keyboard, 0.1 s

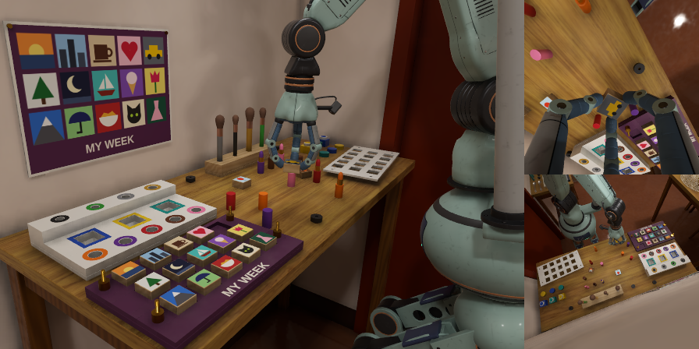R 77 249 818, -1 100 0, -20 0 -98, 36, tips 0 -23 146, 24 13 146, -24 13 146. Base. Camera 370, 1 33 94, 100 -4 0

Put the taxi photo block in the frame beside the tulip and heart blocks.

> a19 s16 q8 x15
